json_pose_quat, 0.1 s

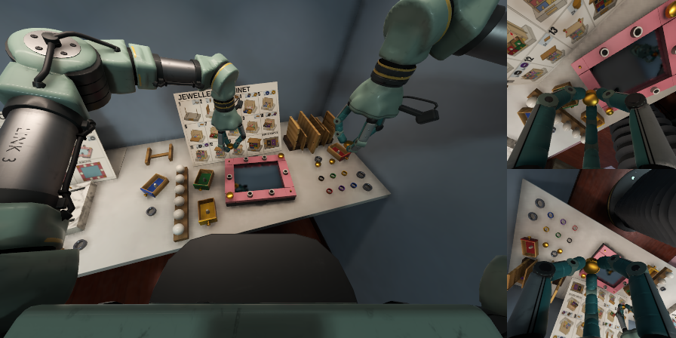R 428 -246 1092, -2 2 -100, -23 97 2, 21, tips 0 -19 145, 16 9 144, -15 9 144. L 561 83 962, 0 0 -100, 8 -100 0, 20, tips 0 17 146, 16 -9 146, -16 -9 146. Base. Head 0 50. Camera 104 -1 1378, 64 0 -77, 0 -100 0
{"right": {"position": [0.428, -0.246, 1.092], "rotation": [0.007, 0.113, -0.993, -0.010], "gripper": 0.021, "thumb": [0.000, -0.019, 0.145], "index": [0.016, 0.009, 0.144], "middle": [-0.015, 0.009, 0.144]}, "left": {"position": [0.561, 0.083, 0.962], "rotation": [0.001, -0.999, -0.042, 0.002], "gripper": 0.020, "thumb": [0.000, 0.017, 0.146], "index": [0.016, -0.009, 0.146], "middle": [-0.016, -0.009, 0.146]}, "base": [0.000, 0.000, 0.000], "head": [-0.001, 0.873]}

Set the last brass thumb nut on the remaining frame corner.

{"right": {"position": [0.428, -0.247, 1.092], "rotation": [0.006, 0.113, -0.993, -0.010], "gripper": 0.006, "thumb": [0.001, -0.015, 0.144], "index": [0.009, 0.006, 0.141], "middle": [-0.009, 0.007, 0.141]}, "left": {"position": [0.577, 0.094, 0.947], "rotation": [0.001, -0.991, -0.137, -0.002], "gripper": 0.005, "thumb": [0.000, 0.010, 0.143], "index": [0.005, -0.003, 0.140], "middle": [-0.006, -0.004, 0.141]}, "head": [-0.004, 0.872]}
